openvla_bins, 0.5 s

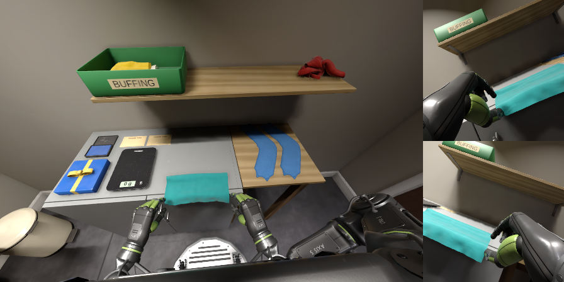R 81 228 535, -43 -6 90, -4 -100 -8, 14, tips 15 27 124, 15 67 125, 6 44 74, -10 40 66, -21 39 60. L -182 243 530, 27 -10 96, 4 99 10, 14, tips 15 -27 124, 15 -67 125, 7 -44 74, -10 -40 66, -22 -39 60. Base. Camera 1379, 0 -67 -74

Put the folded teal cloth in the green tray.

127 142 116 140 130 120 51 128 125 128 128 131 128 128 128 128 128 128 128 128 128 128 115 124 111 115 132 140 50 129 131 128 128 125 128 128 128 128 128 128 128 128 128 128 128 128 128
